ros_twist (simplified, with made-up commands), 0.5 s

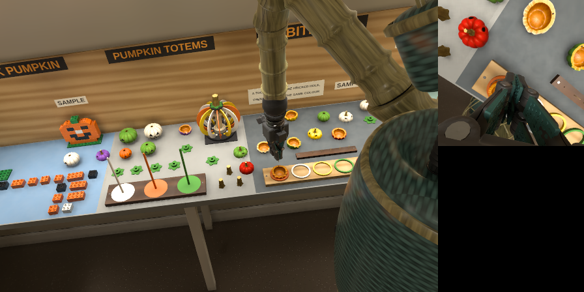R 524 -364 94, -1 0 -100, -57 -82 1, 1. Base. Camera 110 546 1054, 44 -60 -67, -86 -50 -12

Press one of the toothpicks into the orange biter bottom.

twist: {linear: {x: 0.000, y: 0.000, z: -0.043}, angular: {x: 0.00, y: 0.00, z: 0.00}}
gripper: {position: 0.000}
cmd_vel: {linear: {x: 0.000, y: 0.000}, angular: {z: 0.000}}
